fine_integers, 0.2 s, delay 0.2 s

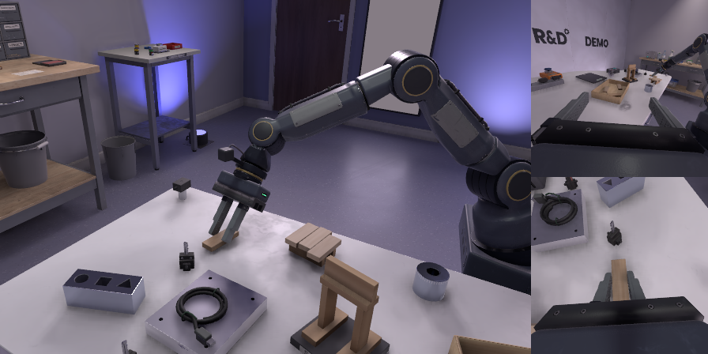R 409 -734 25, 61 -19 -77, -31 -95 -1, 27. L 387 174 185, 45 -89 -7, -89 -45 0, 110. Base. Camera 1036 -404 493, -84 -32 -43, -37 93 3
40926,-73441,2478,28313,-4548,10168,2696,38676,17420,18527,16066,-9921,14957,11000,0,0,0

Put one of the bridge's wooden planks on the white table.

40860,-73359,1687,28324,-4552,10153,4496,38676,17424,18527,16053,-9919,14970,11000,-2,13,0
